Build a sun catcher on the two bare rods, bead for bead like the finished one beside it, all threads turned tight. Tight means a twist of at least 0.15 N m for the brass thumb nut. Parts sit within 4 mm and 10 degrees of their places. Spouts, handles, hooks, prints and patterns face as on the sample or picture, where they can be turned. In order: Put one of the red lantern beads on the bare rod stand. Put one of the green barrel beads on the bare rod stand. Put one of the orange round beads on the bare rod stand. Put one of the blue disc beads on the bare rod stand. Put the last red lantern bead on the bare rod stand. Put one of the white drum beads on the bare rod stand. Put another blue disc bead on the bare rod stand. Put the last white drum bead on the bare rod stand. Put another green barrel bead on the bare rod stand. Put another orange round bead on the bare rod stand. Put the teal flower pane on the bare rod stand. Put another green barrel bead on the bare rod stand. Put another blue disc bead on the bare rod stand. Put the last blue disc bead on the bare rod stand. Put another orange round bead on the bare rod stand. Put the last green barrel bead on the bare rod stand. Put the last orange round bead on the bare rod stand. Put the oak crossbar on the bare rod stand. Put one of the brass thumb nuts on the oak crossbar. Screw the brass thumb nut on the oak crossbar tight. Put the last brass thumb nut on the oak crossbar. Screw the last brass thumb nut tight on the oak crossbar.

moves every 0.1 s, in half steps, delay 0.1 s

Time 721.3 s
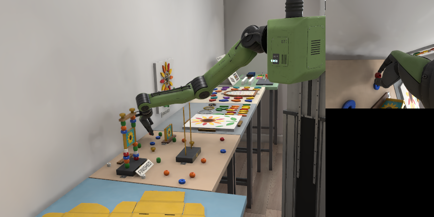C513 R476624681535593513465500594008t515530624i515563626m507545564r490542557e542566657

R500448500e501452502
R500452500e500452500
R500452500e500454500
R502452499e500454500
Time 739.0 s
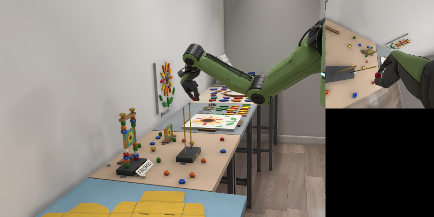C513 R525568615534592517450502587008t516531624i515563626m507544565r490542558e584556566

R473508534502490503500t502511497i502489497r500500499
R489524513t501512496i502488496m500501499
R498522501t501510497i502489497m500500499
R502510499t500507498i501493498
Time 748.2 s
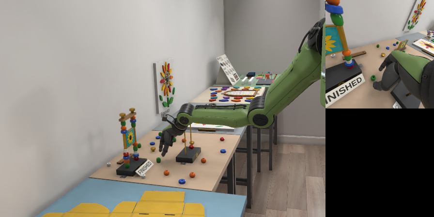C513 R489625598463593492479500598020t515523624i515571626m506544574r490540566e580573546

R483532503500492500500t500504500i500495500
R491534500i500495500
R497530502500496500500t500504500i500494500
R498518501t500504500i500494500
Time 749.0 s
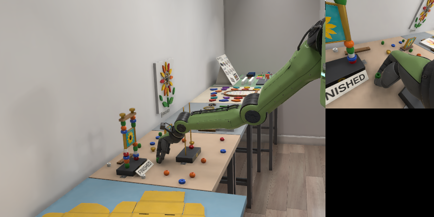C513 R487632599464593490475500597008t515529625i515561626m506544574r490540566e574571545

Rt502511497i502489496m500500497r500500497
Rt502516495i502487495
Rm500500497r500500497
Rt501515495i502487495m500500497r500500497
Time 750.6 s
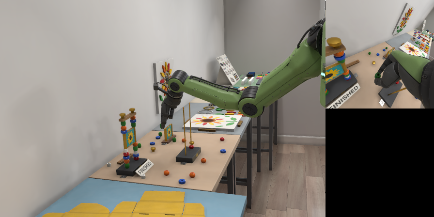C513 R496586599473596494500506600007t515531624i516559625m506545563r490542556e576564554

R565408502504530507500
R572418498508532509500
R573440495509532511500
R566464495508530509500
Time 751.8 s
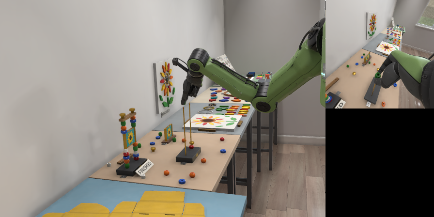C513 R517571599465593512532500595007t516531624i516559625m506545563r490543556e589565562

R496516497501496497500
R499522498
R501526497504500507500
R503530498505504513500
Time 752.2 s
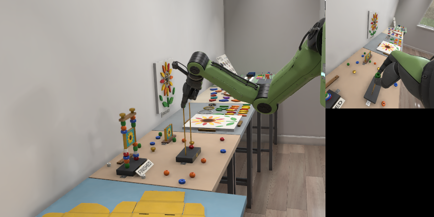C513 R516576599463592512530499595007t516531624i516559625m506545563r490543556e591567561

R503530498506504519500
R503534498507502521500
R501554497504496516500
R500580500501490506500
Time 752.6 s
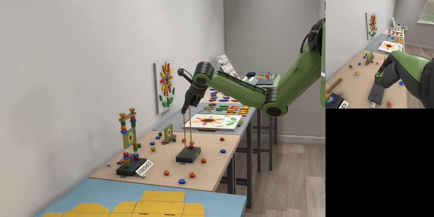C513 R517585599452586515530500595007t516531624i516559625m506545563r490543556e600570561

R498600501500484500500
R500610500500480500500
R500614500500476500500
R501612502500476500500
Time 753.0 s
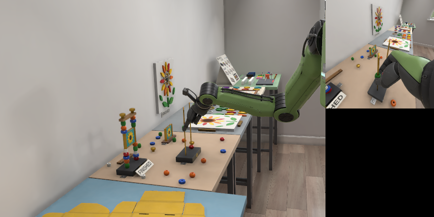C513 R517605599451587509518500598007t516531624i516559625m506545563r490543556e609575557

R501602502500476500500
R498588501500478500500
R498568501500484500500
R500546500500490500500
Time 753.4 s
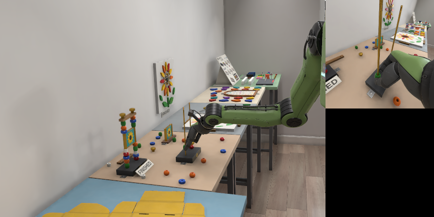C513 R516624599450587501503500600007t516531624i516559625m506545563r490543556e612579553

R500524500501494502500
hold
R499500498500500500500
hold
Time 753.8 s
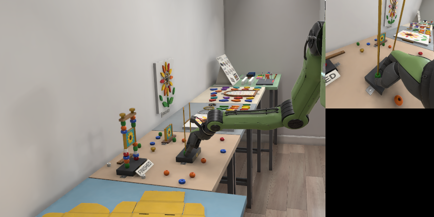C513 R517627599450587500500500600007t516531624i516559625m506545563r490543556e612580553

hold
R500498500t501511497i502489496
R502494499t500504499i500496499
R510482494501504502500t500499500i500501500
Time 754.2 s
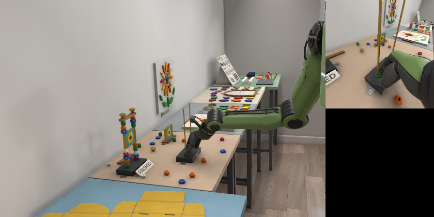C513 R517626599450587500500500600007t516531624i516560625m506545563r490543556e612579553

R525474488501506502500t500498500i500502500
R555482476t500496500i500502500
R578496463t500495500i500505500m500500501
R582504463500498500500t500487500i500514500m500501503r500498505
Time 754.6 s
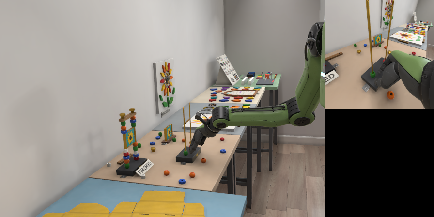C513 R527623595450586502503499600012t515527624i515563626m506545563r490543556e624577556

R571504467t500490501m500498507r500497506
R552504473499498498500m500498508r500498506
R535504480499498498500t500498500m500498507r500500505
R516504488m500500504r500500504
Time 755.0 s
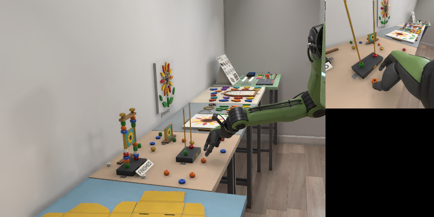C513 R539623589450586501501500600027t515517625i516576626m506543572r490540564e636571560

Rm500500502
R501502497m500500501
Rm500500501
R497502499t500504500i500496500
R483508503500496500500t500505500i500495500
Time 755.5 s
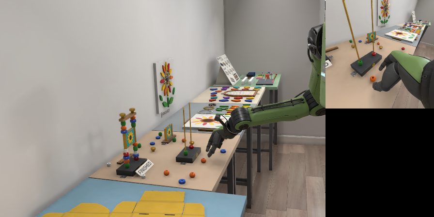C513 R539624589450587501501500600026t515518624i516575626m506543574r490540566e636571559

R470518503500492500500i500495500
R472530504500488500500t499504500i499495500
R481536504500488500500t499504500i499495500
R492534502500490500500t500504500i500494500
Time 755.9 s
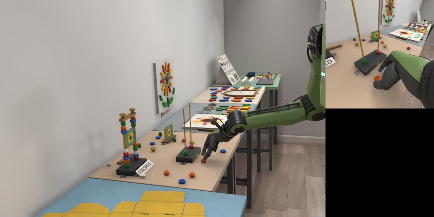C513 R534630590450587497493500600016t515524624i515568626m506543574r490540566e632575556

R498526501500492500500t500504500i500494500
Rt500504500i500494500
R500504500t500504500i500494500
Rt500504500i501493500
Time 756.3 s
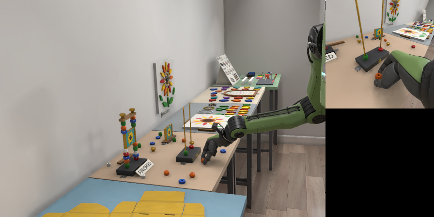C513 R534633590450587495490500600011t515527625i515563626m506544574r490540566e632577555

Rt500504499i501494498
Rt501509497i502490496m500500498r500501498
Rt501515495i502486494m500500497r500500497
Rm500500497r500500497
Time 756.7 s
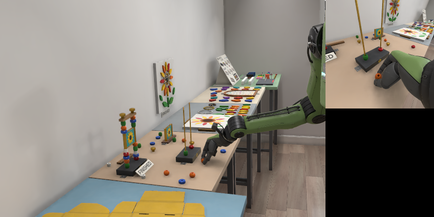C513 R534633590450587495490500600009t515528624i516560625m506544572r490540564e632577555

Ri502487496m500500497r500500497
R499498503m500500497r500500497
R499484503500504500500m500500497
R499464503501508502500t501512497i502489496m500500497r500501497
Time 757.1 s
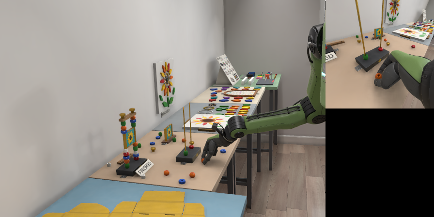C513 R534632590450587496491500600009t515528624i516560625m507544569r490540560e632576555

R498436501503514505500t501508499i501493498m500500497
R495414503504518507500t501506499i501495499m500500497r500501498
R485398506506522506500t501507499m500500497r500501499
R478392510507524501500t501509498i501493498
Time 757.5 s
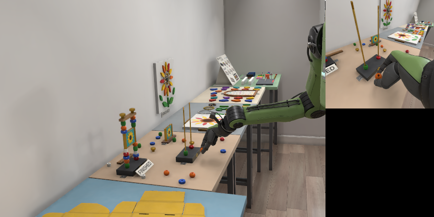C513 R532613591447584506506497600010t515528624i516561626m507544565r490542558e631572560

R472388511508526498500t501510498i501491497m500501498r500501499
R471388514506526494500t501511497i501489496
R471388514503524494500t502512497i502488496r500501499
R472388516502522495500t502514496i502487496
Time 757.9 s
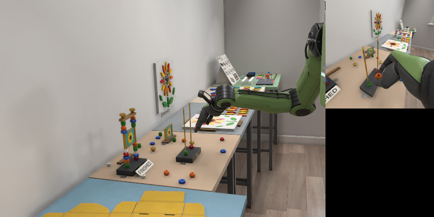C513 R527593594451586517521493598010t515528624i516560625m507545563r490543557e617571563

R471388518498522497500t502515496
R470392519495520498500t501510497i501491497m500500499r500500499
R462414519492514502500t501506498i501494498
R460444518490510503500m500500501r500500501
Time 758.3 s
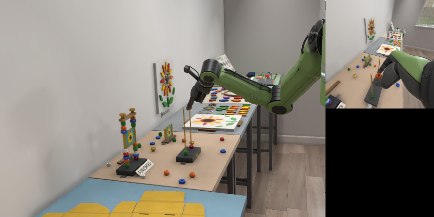C513 R520572597454587520533496594010t516528624i516561625m507545563r490543556e599567563

R473484513493504504500t501507498
R490514506t500507499r500499502
R501520502m500499501
hold
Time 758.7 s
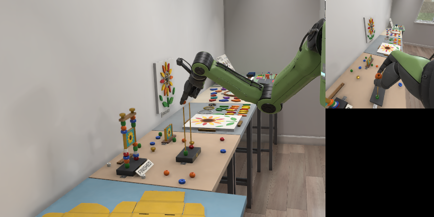C513 R516572599453587518535500594010t515528624i516561625m507544564r490542558e595567562

R500500500i500494499m500500501
hold
hold
R500500500497502499500
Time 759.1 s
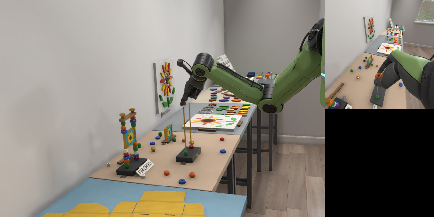C513 R516572599453587518535500594010t515528624i515561626m507545565r490542558e595567562

R500500500497504499500
R497502499496504500500
R497502499496506500500
R500502500496506500500
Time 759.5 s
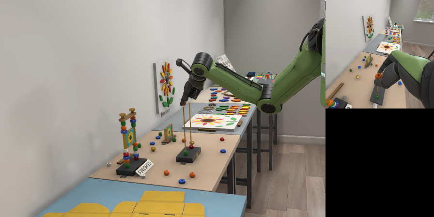C513 R516572599454587517538502592010t515528624i515561626m507545565r490542558e593566562

R500502500496506500500
hold
R500502500497504502500
R500506500498504501500
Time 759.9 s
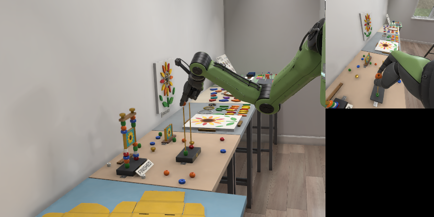C513 R516572599454587516541505591010t515528624i515561626m507545565r490542558e592566561

R500510500498504501500
R500518500
R499530498500498500500
R499556498500494500500
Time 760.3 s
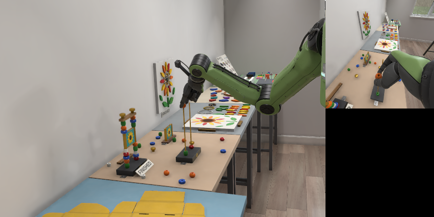C513 R516576599454587516542506591010t515528624i515561626m507545565r490542558e593568561

R500582500500492500500
R501600502500488500500
R500606500500484500500
R500610500500482500500t501507498i501493497
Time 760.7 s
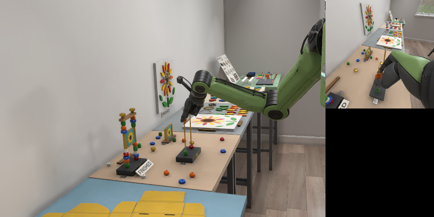C513 R516595599453587512534506594010t515528624i515561626m507545565r490542558e600573558

R500608500500480500500t501509498i501491497r500500499
R501598502500480500500t502510498i502490497m500500499r500501499
R500586500500480500500t502512497i502489497m500500498
R500564500500484500500t502513496i502488496r500501499
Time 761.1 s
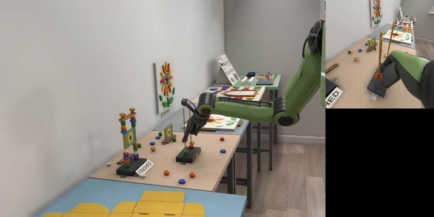C513 R516618599452588504519506598009t516528624i516561625m507545564r490543557e606578554

R500544500500490500500t501515496i502486496
R500522500t501512497i501489496
R500508500500498500500t501507498i501493498
Rt501506498i501494498
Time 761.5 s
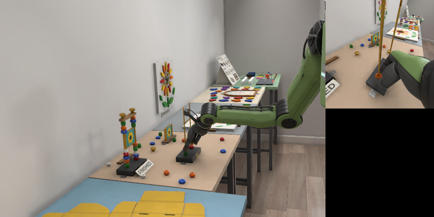C513 R516622599452587503516506598009t516529624i515561625m507545563r490543556e607579553

Rm500500501r500499501
Rt500505499i500496499
R500498500t500502500i500498500r500500501
R502494499t500499500i500501500m500500499r500501499
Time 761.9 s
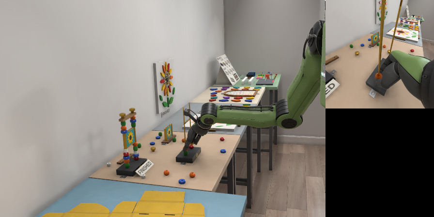C513 R516622600452588503516506599010t516528624i515562626m507545564r490543557e607579553

R513488495504498503500t500498500i500502500
R527484494508494507500t500497500i500503500
R542490501514486513500t500496500i500504500
R551496513516476516500t500489500i500513500m500499505r500498504
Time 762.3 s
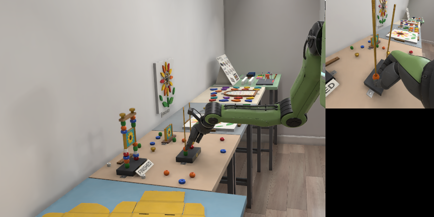C513 R522619600446584505509500600017t516524624i515566626m507545563r490543556e616577556

R556504519516470516500i500513499m500499504r500497506
R555506524512466514500t499494500m499500506r500497507
R553506525509464511500m499500506r500499505
R551504526505464509500i500501500m500500506r500500504
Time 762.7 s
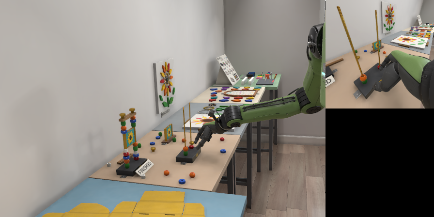C513 R533620604438579498486491599030t515516624i515578625m506544571r490540564e634565565

R551502526499464507500m500500504
R551502529497462504500m500500502
R549500530496462500500
R550498527493464499500
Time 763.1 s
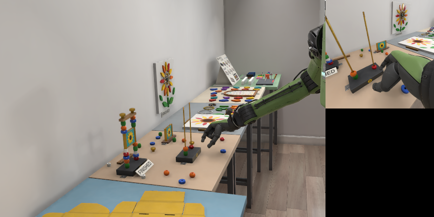C513 R542620609439577482463493593030t515516624i515578625m506544574r490540566e640549574

R550496524492466498500
R553496525492468498500
R559494527493468499500
R565494525495470498500
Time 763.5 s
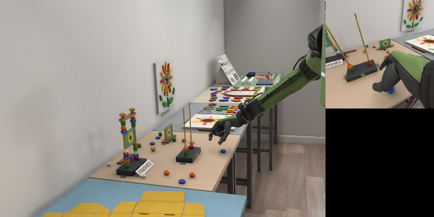C513 R555619615447576463441498580030t515516624i515578625m506543574r490540566e640540578

R567506522498480497500
R560518517500490496500
R539524508502500495500
R517522502504506495500
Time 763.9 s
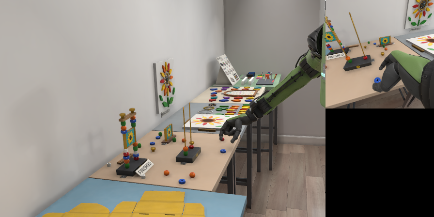C513 R565622618452578459436500577030t515516624i515578625m506543574r490540566e641539578

R503514498503506496500
R499504498502504499500
R499500498
hold
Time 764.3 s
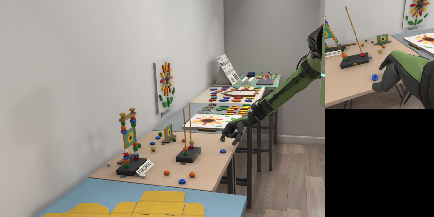C513 R565624618452579462438500579030t515516624i515578625m506543574r490540566e642540578

R497500499t500504500i500496500
R490502499500506500500t500505500
R482504496500510500500i500496500
R481506495500512500500t500503500i500497500
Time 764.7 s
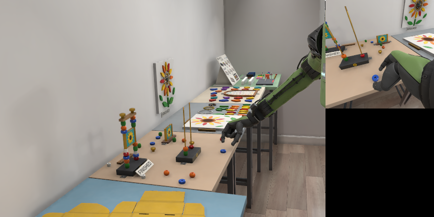C513 R564625617450579464441500581024t515520624i515574625m506543574r490540566e642541577

R484506495500512500500t500501500i500499500
R486508496500514500500t500504500i500497500
R489510497500514500500t500499500i500501500
R491510496500514500500t500505499i500495499
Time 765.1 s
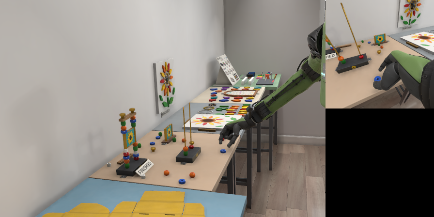C513 R561626617447579469449500586020t515522624i516572625m506543574r490540566e643543576

R492512498500514500500t500499500i500501500
R494512497500514500500
R496514497500512500500
R496514497500512500500
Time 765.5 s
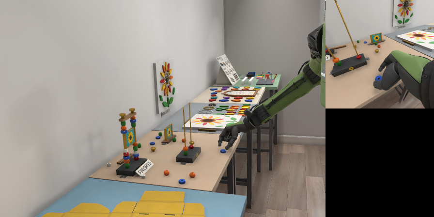C513 R559629617444579474457500590021t515522624i516573625m506543574r490540566e643546575

R499518498500512500500t500499500i499500500
R499518498500512500500
R499516498500512500500
R499510498
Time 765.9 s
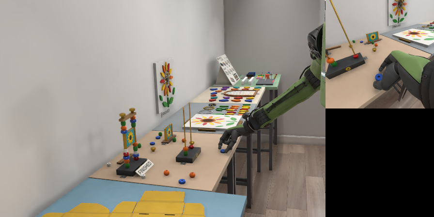C513 R559632616442579479465500594022t515521624i515573625m506543574r490540566e644551572

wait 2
Rt500504500i500497500
Rt500505500i500496500
Ri500496500
Rt500504500i500496500
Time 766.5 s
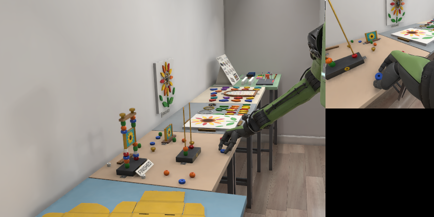C513 R559633616442579479466500594016t516525624i515569625m506543574r490540566e644551572

Rt499504500i500496500
Ri500496500
Rt499504500i500496500
Rt499504500i500496500
Rt500503499i500497499
Rt500508498i501492498m500500498r500500498
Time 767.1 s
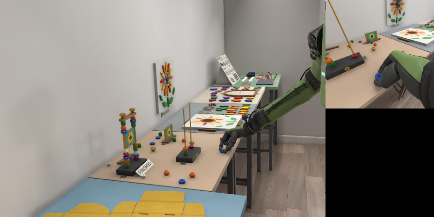C513 R559633616442579479466500594011t515528625i515566626m506543574r490540566e644551572

Rt501514496i502487496m500500497r500500497
Rt500510498i501491498m500500497
Rt500505499i501496499m500500497r500500497
Rm500500497r500500497
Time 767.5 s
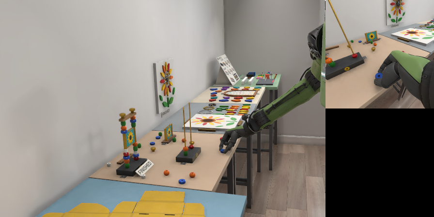C513 R559633616442579479466500594010t516529624i515565625m506544571r490540563e644551572

Rm500500497
Rm500500497r500501497
hold
R500498500
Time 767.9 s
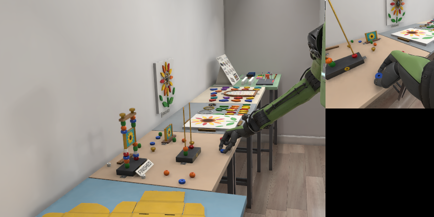C513 R559633616442579479466500594010t516529624i516565625m506544567r490541559e644551572

R501486502502498495500
R499472503503496489500
R498460505506500483500
R495452507509508479500
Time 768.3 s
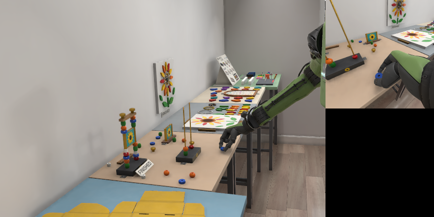C513 R559627618449584482466500594010t515529624i516565625m506544566r490541558e643543576

R487448505513514479500t501506498i500494498m500501499r500501500
R478448498518520483500
R470446492523522492500t501505499i500495499m500501499r500501499
R464440488523524501500
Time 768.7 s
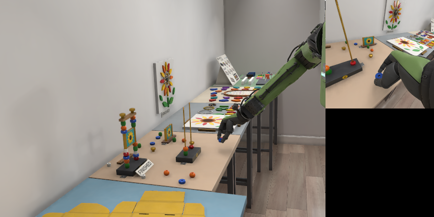C513 R555618618456590497477492597011t516529624i515565625m506545565r490542558e636528583

R456432479521526509500
R451428470518526515500t500506499i501494499
R446424461514528517500t500507498i501493498
R442418462512528516500t500509498i501491498m500500499
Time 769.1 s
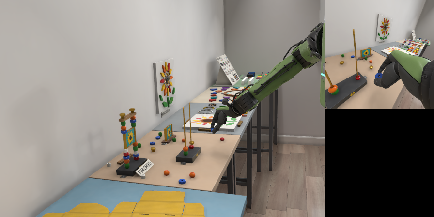C513 R544601612449584520500477597011t515529624i515565625m506545565r490543557e635533582

R439414461505528518500t501510497i501490497r500500499
R437410462500528516500t501511497i501489497m500500498
R440408463494526515500t502513497i502488497
R441408464491524512500t501514496i502487496
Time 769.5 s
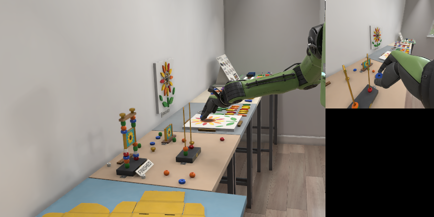C513 R532583605446579529521479595010t515530624i515565625m506545563r490543556e629554574

R438410468485522513500
R438420471479520512500
R440446479478516510500i501495499r500501499
R445474488479510507500t500503499
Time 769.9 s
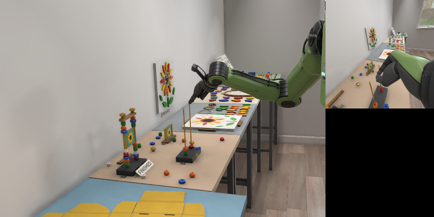C513 R519569599443579525534495594000t516541621i517554622m507545563r490543556e607565567

R465502495484504504500t499494503i499506503m500499512r500497510
R485520497t499495503i499505503
Rt499497503i499503503
Rt500502501i500498501
